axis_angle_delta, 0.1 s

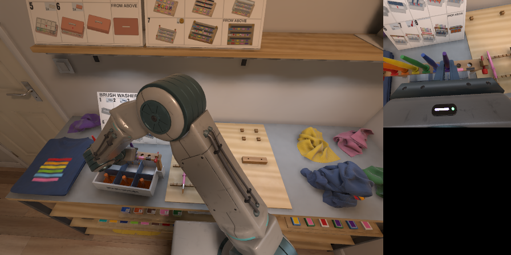R 427 432 209, 67 -6 -74, -10 -100 0, 11. Base. Camera 4 154 802, 69 3 -72, 5 -100 0

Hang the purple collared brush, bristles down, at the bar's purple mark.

position: 0.0 0.0 0.0; rotation: -0.08 1.00 0.00 0.5; gripper: 2.6
base: 0.0 0.0 0.0
